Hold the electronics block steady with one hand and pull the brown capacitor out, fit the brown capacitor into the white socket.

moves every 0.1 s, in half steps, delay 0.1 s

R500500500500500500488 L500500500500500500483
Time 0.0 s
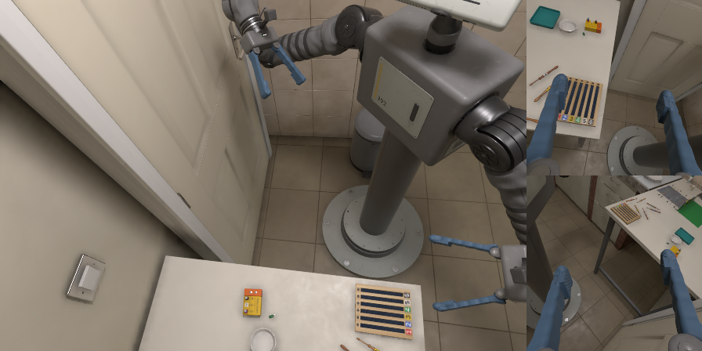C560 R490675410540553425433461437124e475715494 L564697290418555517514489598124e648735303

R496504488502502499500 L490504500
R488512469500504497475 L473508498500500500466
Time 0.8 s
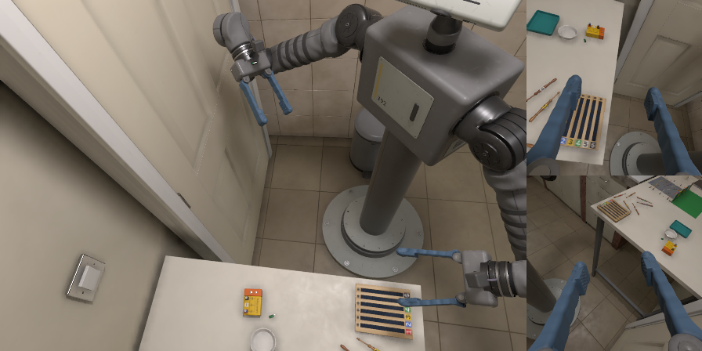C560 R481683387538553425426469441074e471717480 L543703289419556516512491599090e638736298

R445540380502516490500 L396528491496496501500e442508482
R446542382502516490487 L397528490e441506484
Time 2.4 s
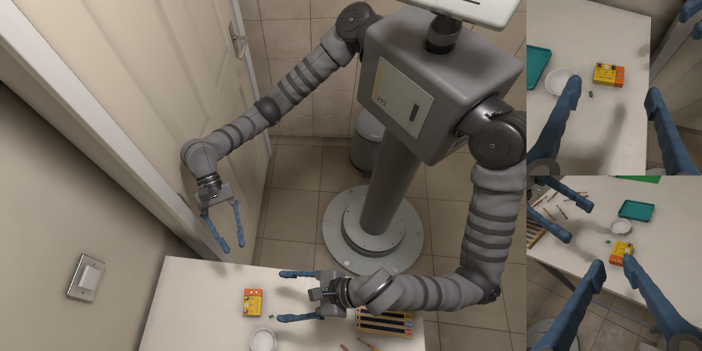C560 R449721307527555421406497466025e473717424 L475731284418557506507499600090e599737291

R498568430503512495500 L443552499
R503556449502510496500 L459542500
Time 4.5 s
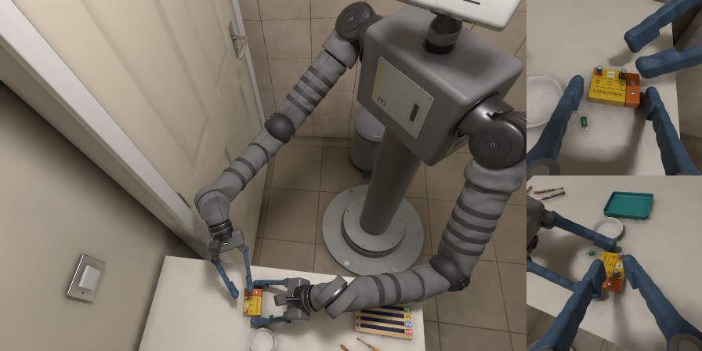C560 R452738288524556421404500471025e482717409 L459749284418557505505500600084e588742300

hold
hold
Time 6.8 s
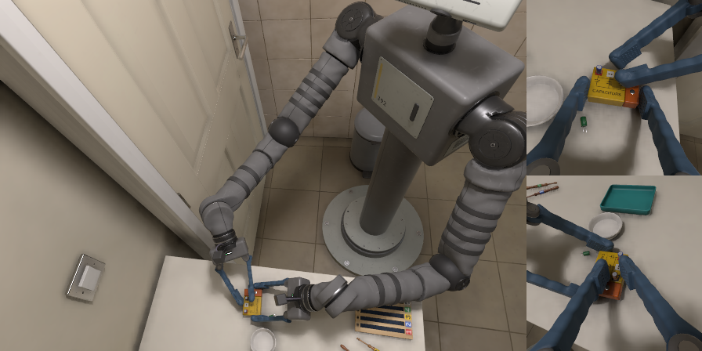C560 R453745284524556421404500472006e485717404 L459749284418557504505500600069e588742300

hold
R499496498
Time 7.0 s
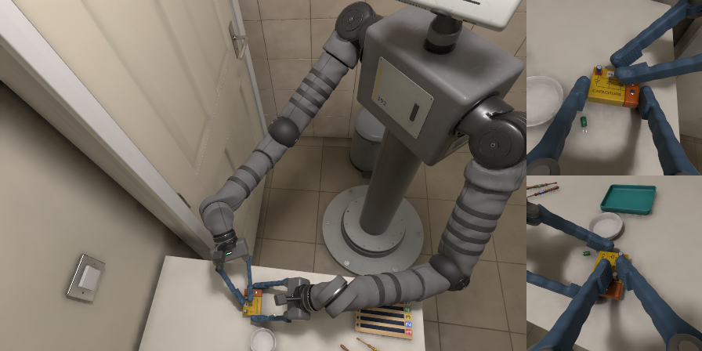C560 R453745284524556421404500471006e485717404 L459749284418557504505500600069e588742300

R499492498
R500486500
R500482500
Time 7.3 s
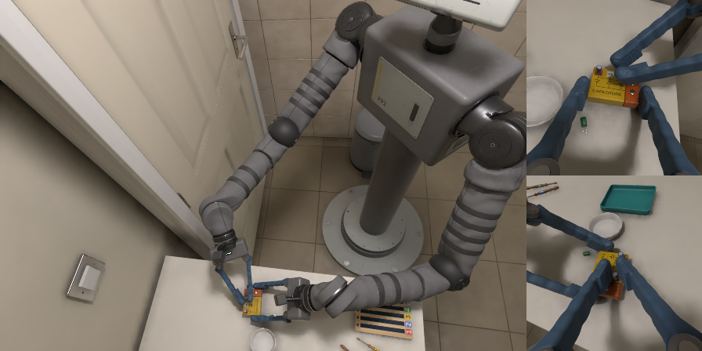C560 R453744284524556421404500472006e485716404 L459749284418556504505500600069e589742300

R499482498
R499486496
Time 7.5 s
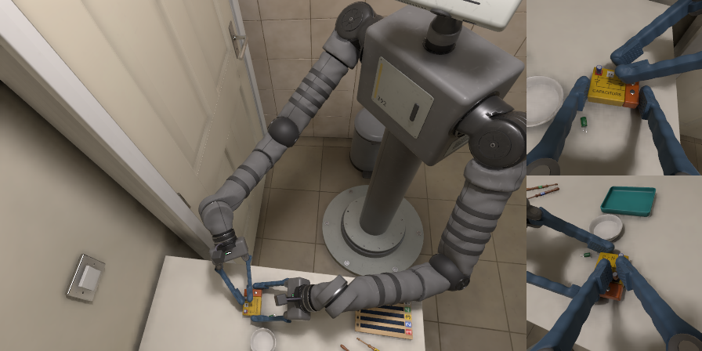C560 R453742284524556421404500472006e484716404 L459749284418556504505500600069e588742300

R500492490
R501496482
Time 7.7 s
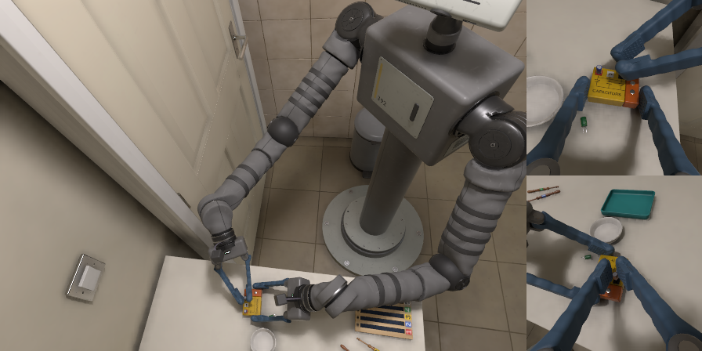C560 R453741284524556421404500472006e484715404 L459749284418557504505500600069e588742300

R501500479
R499504480
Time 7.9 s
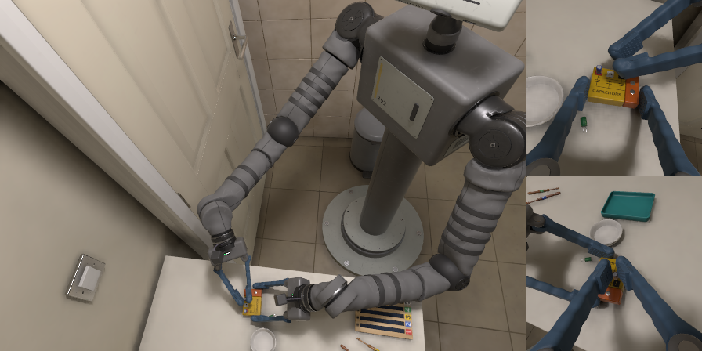C560 R453741282524556421404500471006e485713402 L459749284418557504505500600069e588742300

hold
R498504491
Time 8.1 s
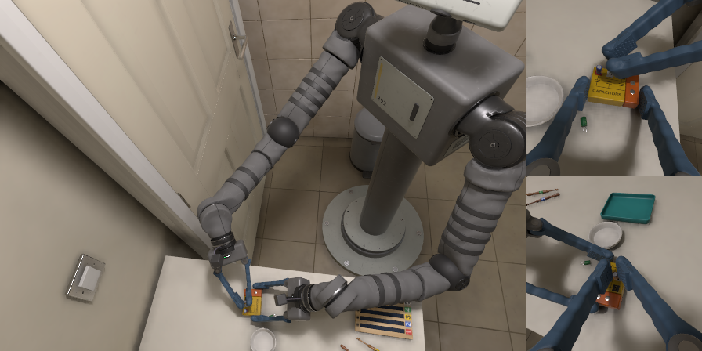C560 R453741280524556421404501471006e485712400 L459749284418557504505500600069e588742300

hold
hold
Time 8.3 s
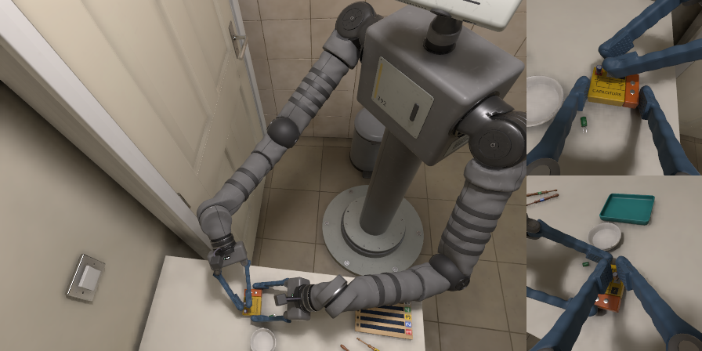C560 R453742280524556421404500471006e485711400 L459749284418557504505500600069e588742300

hold
hold
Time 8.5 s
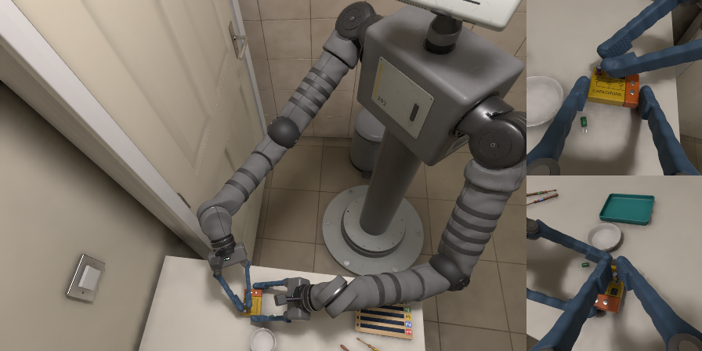C560 R453742280524556421404500472006e485711400 L459749284418557504505500600069e588742300

R498502501
R498506501
R498510501
R500512500
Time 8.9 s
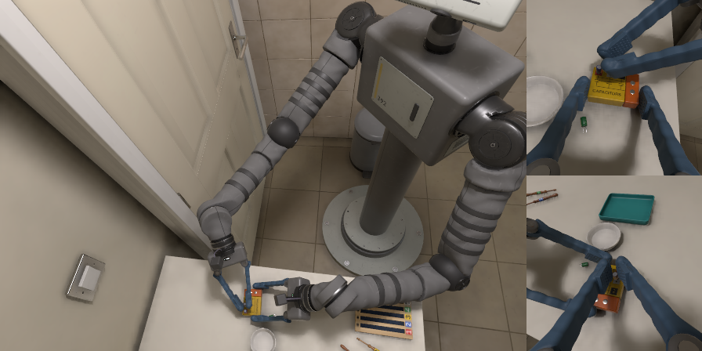C560 R453742280524556421404500471006e485712400 L459749284418557504505500600069e588742300

R500512500
R500514500
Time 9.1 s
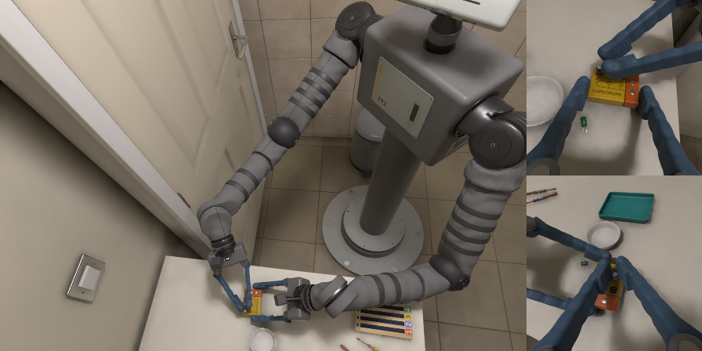C560 R453743280524556421404500471006e485712400 L459749284418557504505500600069e588742300

R500516500
R500516500
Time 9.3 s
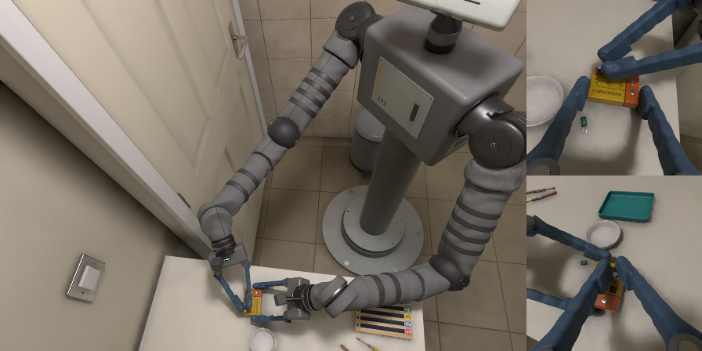C560 R453744280524556421404500471006e485712400 L459749284418557504505500600069e588742300

R500514500
R500510500
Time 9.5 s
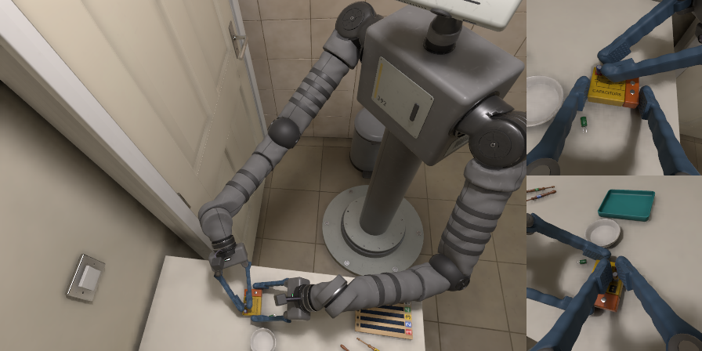C560 R453745280524556421404500471006e485712400 L459749284418557504505500600069e588742300

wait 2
R500506500
R500502500500500500510 L500500500
R500500500
hold
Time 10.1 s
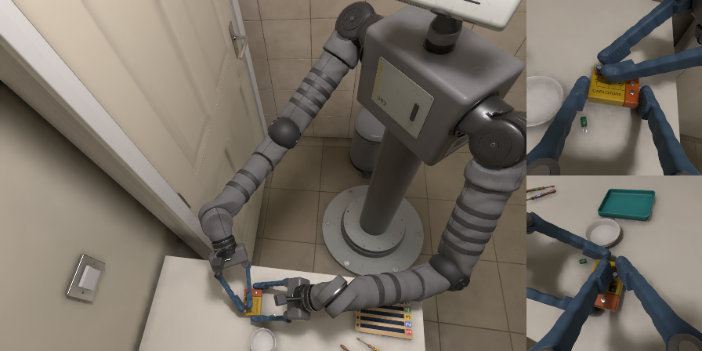C560 R453745280524556420404500471006e485712400 L459749284418557504505500600069e588742300

hold
hold
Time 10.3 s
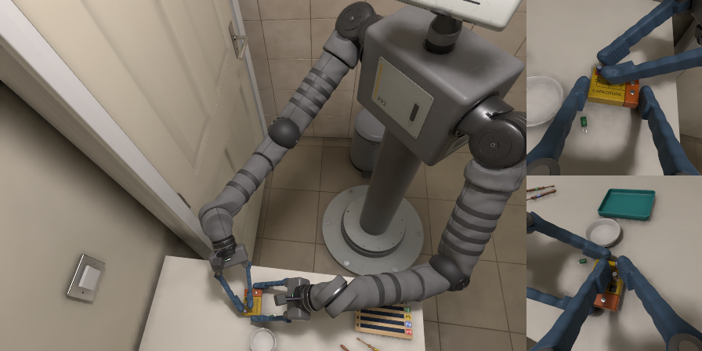C560 R453745280524556421404500471016e485712400 L459749284418557504505500600069e588742300

hold
R500498500 L500500500500500500516
R498490501
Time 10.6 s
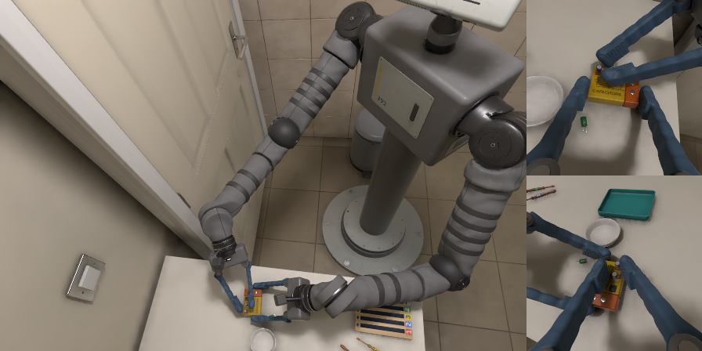C560 R453745280524556420404500471016e485712400 L459749284418557504505500600069e588742300

R498478504
R496462514
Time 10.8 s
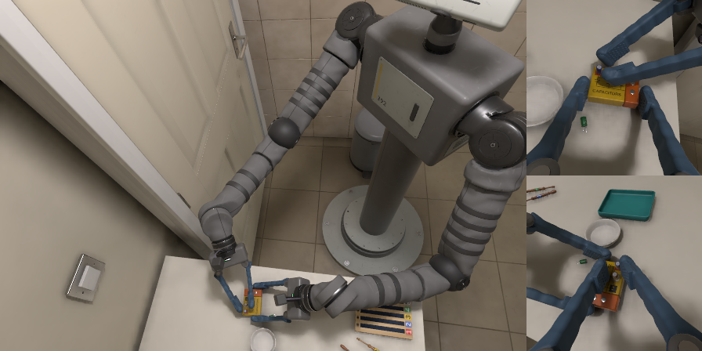C560 R453743280524556420404500471016e485712400 L459749284418557504505500600085e588742300

R494448525500500500514
R490436542e478510536
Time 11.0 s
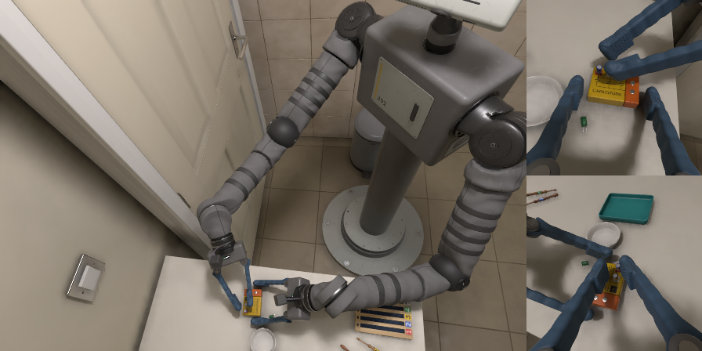C560 R452739282524556420404500472016e484713402 L459749284418557504505500600085e588742300

R483426555500500500528e473510543 L501498502
R479422563 L508490501
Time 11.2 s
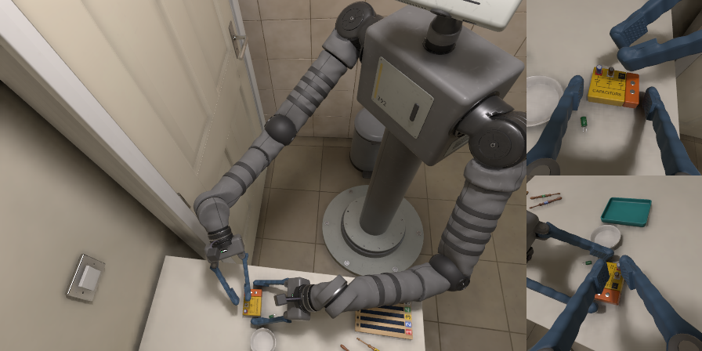C560 R451733286523556420404500472017e482714406 L459749284418557504505500600085e588742300

R479426566 L518478501e511498494
R482434563 L536456497e523494484
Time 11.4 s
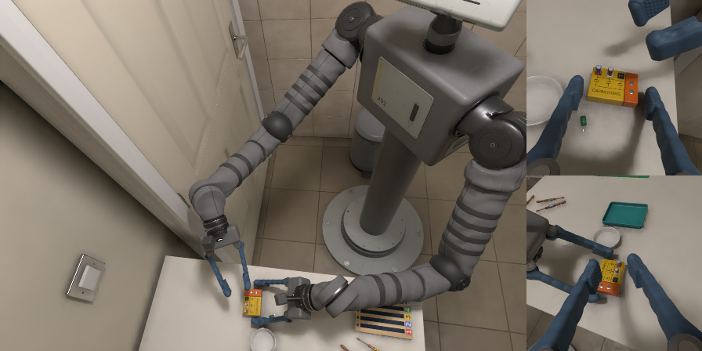C560 R449727292523556420404499472044e479714410 L460748284418557504505500600085e589742299

R484440559 L552436497e533488474
R486450552 L564422497e542480463
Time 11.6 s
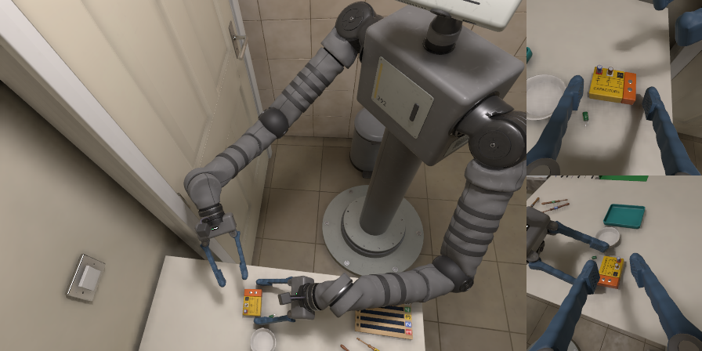C560 R448720298523556420404500472044e476714414 L465741284418557504505500600085e592741297

R488458543 L567420497e543476461
R492470532 L558432499
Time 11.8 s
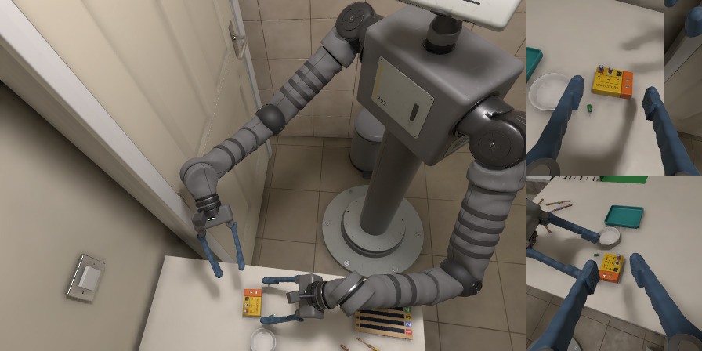C560 R447718301523556420404500472044e474714417 L470736284418557504505500600085e596739294

R492480522 L544448498500502500500
R496490511 L527468499
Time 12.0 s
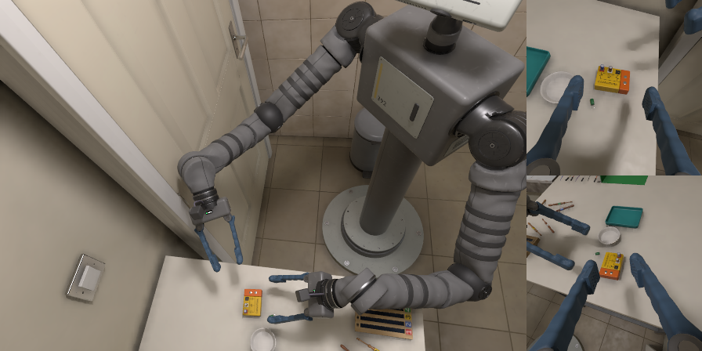C560 R446716303523556420404500472044e473713419 L474731283418557504505500600085e598737292

hold
hold
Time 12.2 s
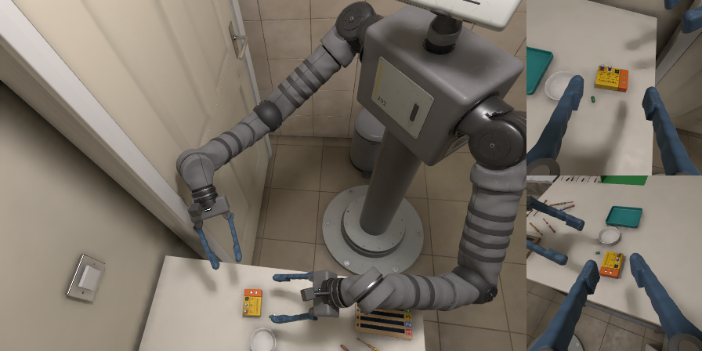C560 R446715304523556420404500472044e473713419 L476729283418557504505500600085e599736290

hold
hold
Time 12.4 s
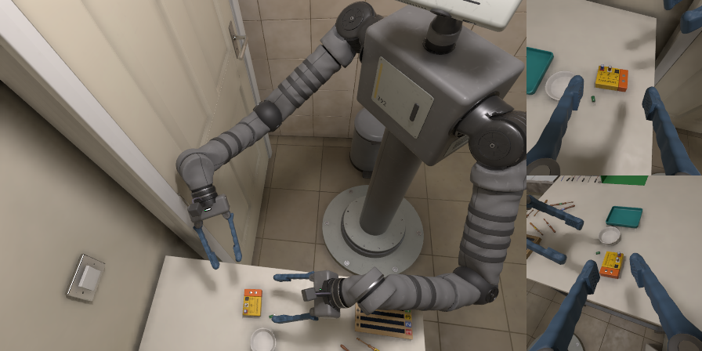C560 R446715304523556420404500472044e473713419 L476729283418557505505500600085e600736290

hold
hold
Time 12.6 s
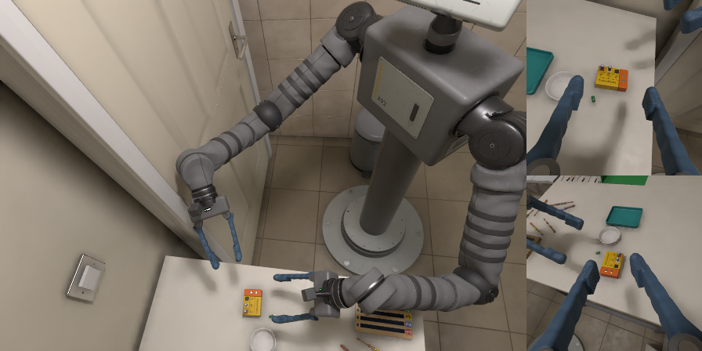C560 R446715304524556420404500472044e473713419 L476729283418557505506500600085e600736290

hold
hold
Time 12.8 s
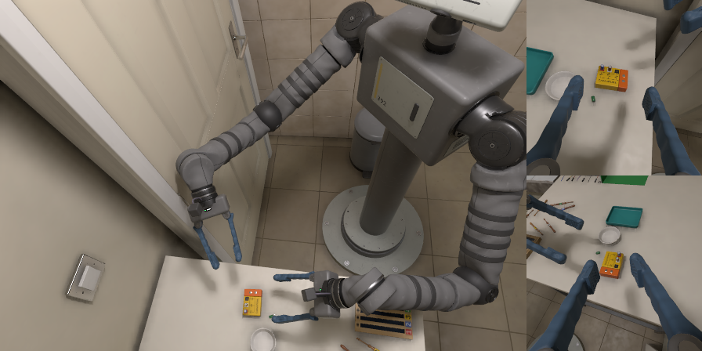C560 R446715304524556420404500472044e473713419 L476729283418557505506500600085e600736290

hold
hold
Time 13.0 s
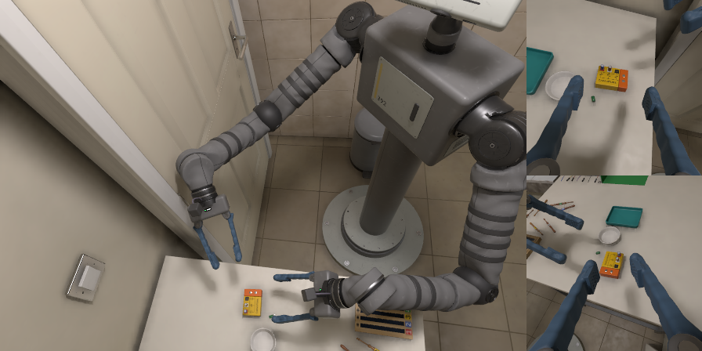C560 R446715304524556420404500472044e473713419 L476729283418557505506500600085e600736290

done
